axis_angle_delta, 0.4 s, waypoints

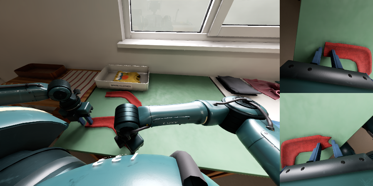R 229 130 16, 4 8 -100, -45 -89 -8, 34. L 237 369 18, 2 -7 -100, 41 -91 7, 29. Base. Head 22 42. Camera 107 31 435, 69 28 -67, 38 -93 0

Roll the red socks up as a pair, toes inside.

right position: 0.0 0.0 -0.4
left position: 0.0 0.0 -0.4
base: 0.0 0.0 0.0
head: -0.1 0.0
